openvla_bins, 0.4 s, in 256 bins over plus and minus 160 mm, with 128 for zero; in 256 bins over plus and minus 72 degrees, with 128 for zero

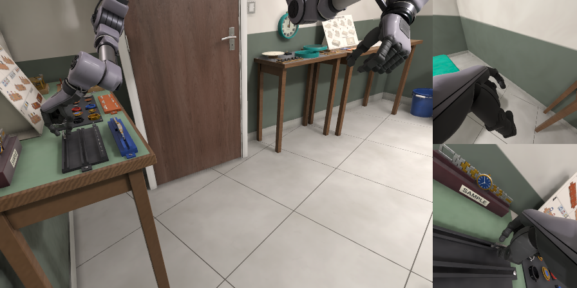R -476 -41 789, -8 82 57, -99 0 -15, 5, tips 15 32 124, 22 60 126, 5 43 74, -11 40 66, -27 37 60. L 311 -166 574, -58 68 45, 3 -53 85, 32, tips 15 -14 109, 24 -79 111, 5 -43 74, -11 -40 66, -27 -38 59. Base. Camera 1197, -6 -88 -47

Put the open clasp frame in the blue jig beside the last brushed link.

128 128 129 128 128 128 1 128 133 128 127 121 128 128 128 128 128 128 128 128 128 128 128 128 128 128 128 128 86 128 128 128 128 128 128 128 128 128 128 128 128 128 128 128 128 128 128
